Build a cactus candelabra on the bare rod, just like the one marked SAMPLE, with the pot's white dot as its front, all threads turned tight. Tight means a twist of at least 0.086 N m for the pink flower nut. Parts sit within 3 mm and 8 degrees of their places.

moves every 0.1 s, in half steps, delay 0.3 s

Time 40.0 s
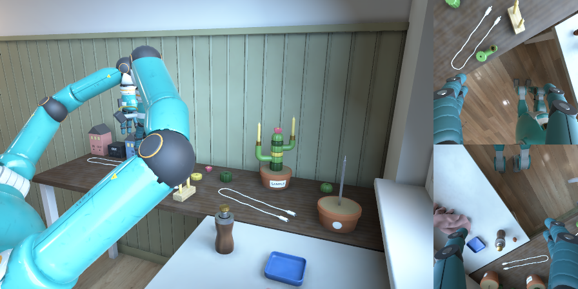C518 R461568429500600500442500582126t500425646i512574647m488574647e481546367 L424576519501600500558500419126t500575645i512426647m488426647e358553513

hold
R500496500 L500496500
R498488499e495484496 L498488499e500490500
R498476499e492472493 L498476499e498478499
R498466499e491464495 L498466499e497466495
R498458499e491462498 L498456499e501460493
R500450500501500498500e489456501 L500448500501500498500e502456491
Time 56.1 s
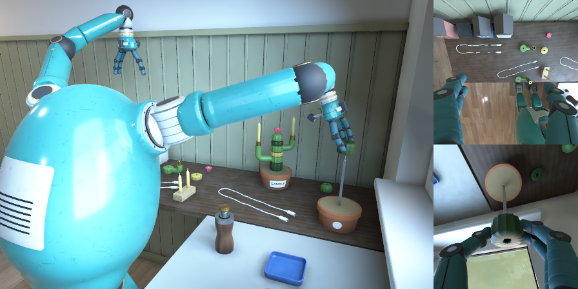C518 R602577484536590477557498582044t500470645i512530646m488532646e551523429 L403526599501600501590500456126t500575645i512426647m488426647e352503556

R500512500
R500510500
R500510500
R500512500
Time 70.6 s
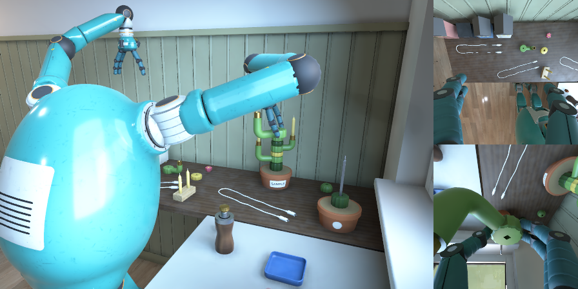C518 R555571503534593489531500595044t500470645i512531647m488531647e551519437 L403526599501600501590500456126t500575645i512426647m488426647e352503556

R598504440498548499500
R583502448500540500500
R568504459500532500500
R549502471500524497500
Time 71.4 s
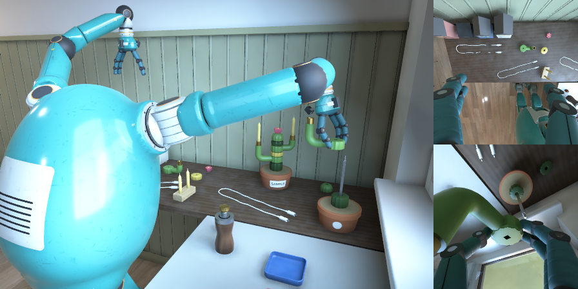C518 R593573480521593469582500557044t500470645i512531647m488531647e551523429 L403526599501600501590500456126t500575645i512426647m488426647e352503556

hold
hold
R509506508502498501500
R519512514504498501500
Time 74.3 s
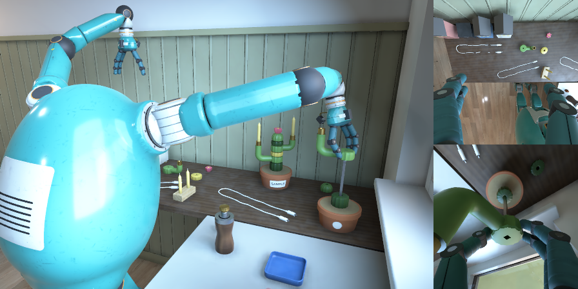C518 R602583484519594473583499556044t500470645i512531647m488531647e553526436 L403526599501600501590500456126t500575645i512426647m488426647e352503556

R499512502
R499510502
R500508500
hold
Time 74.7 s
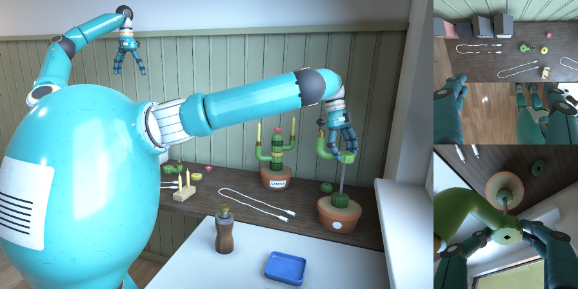C518 R602586484519594473583499556044t500470645i512531647m488531647e553526436 L403526599501600501590500456126t500575645i512426647m488426647e352503556

hold
hold
R500506500
R500520500498500499500
R498536499
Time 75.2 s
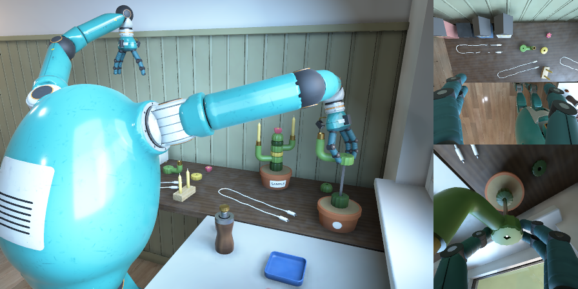C518 R602587484519594473583499556044t500470645i512531647m488531647e553527436 L403526599501600501590500456126t500575645i512426647m488426647e352503556

R498546499496500499500
R498552499494500498500
R498556499
R498558499498500499500
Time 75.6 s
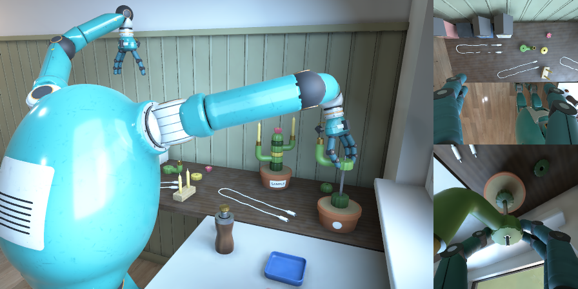C518 R602592484520594473583499556044t500470645i512531647m488531647e553528436 L403526599501600501590500456126t500575645i512426647m488426647e352503556

R498558499498498499500
R497554497
R497550497500498500500
R498542499
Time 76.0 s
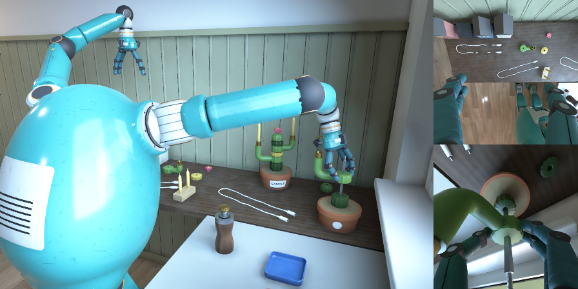C518 R602604484522593470582499557044t500470645i512531647m488531647e554531439 L403526599501600501590500456126t500575645i512426647m488426647e352503556

R498532499499498502500
R498520499
hold
R498504499
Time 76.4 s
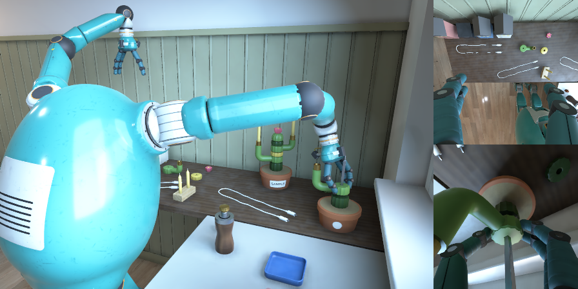C518 R602614484523593470582499558044t500470645i512531647m488531647e555535440 L403526599501600501590500456126t500575645i512426647m488426647e352503556

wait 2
R498502499t500515496i500488498m500488498
Rt500501500i500499500m500499500
Rt500498500i500501500m500501500
R498500499t500497500i500502500m500502500
Rt500497500i500503500m500503500
Rt500492500i500507500m500507500
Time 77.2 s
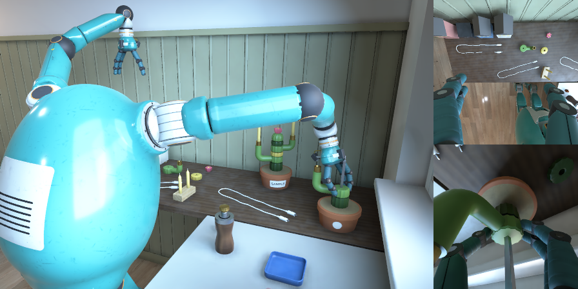C518 R602615484523593470581499558046t500469645i512532647m488533647e555536441 L403526599501600501590500456126t500575645i512426647m488426647e352503556

Ri500507500m500507500
Ri500504500m500504500
R500496500
R502480501m500499500
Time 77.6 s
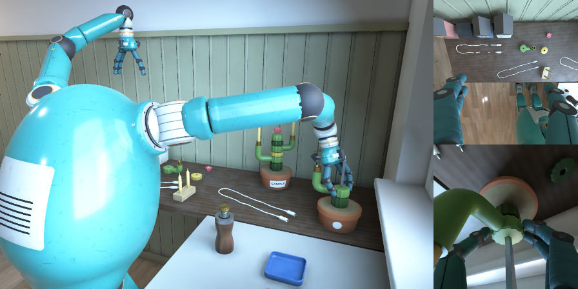C518 R602615484522593470581499558056t500464645i512537647m488537647e555536441 L403526599501600501590500456126t500575645i512426647m488426647e352503556

R502458501
R500428500
R499406502
R494404510
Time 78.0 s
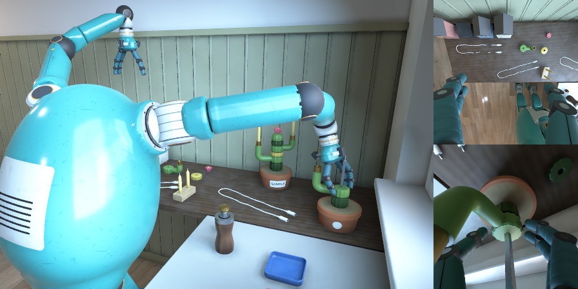C518 R602613484522593470581499558062t500460645i512540647m488540647e555535440 L403526599501600501590500456126t500575645i512426647m488426647e352503556

R483414522
R469434542500498500500
R454454558500496500500e494482532
R440472562500492500500
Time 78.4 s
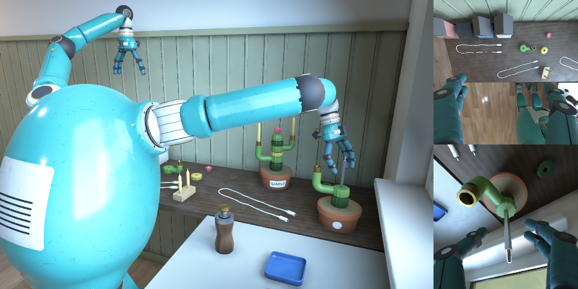C518 R601594485522593470581499558062t500460645i512540647m488539647e554530438 L403526599501600501590500456126t500575645i512426647m488426647e352503556

R429484563502484501500t500499501m500501500
R415494564502476501500
R405500566502472504500t500499500i500501500
R398506567502470504500
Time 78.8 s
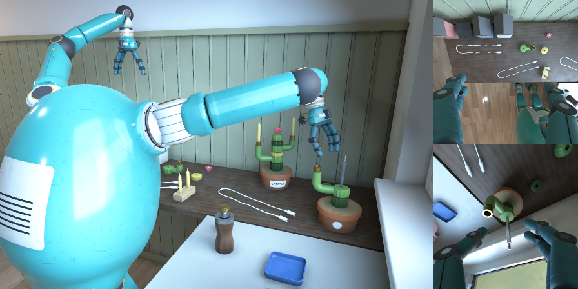C518 R590585497524593472578499562062t500460645i512540647m488539647e553526443 L403526600501600501590500456126t500575645i512426647m488426647e352503556

R397512569502468504500t500499500m500501500e496494541
R397518569503466505500t500499500e490494550
R398524567503468505500t500499500i500501500
R399534566502468504500t500499500
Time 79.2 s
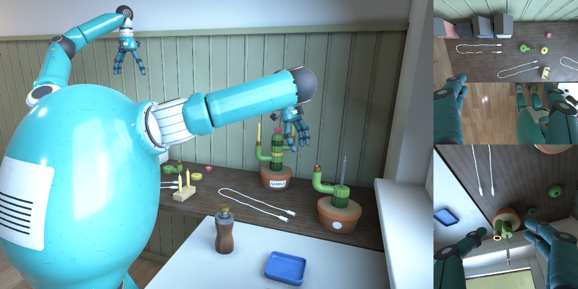C518 R569585512528594479563499578064t500459646i512540647m488540647e552526449 L403526599501600501590500456126t500575645i512426647m488426647e352503556

R401538567502468504500t500499500i500501500m500501500
R402542566502468504500i500501500e479514569
R404542564503468505500t500499500i500502500m500502500e473514573
R402540566503468505500e468518576
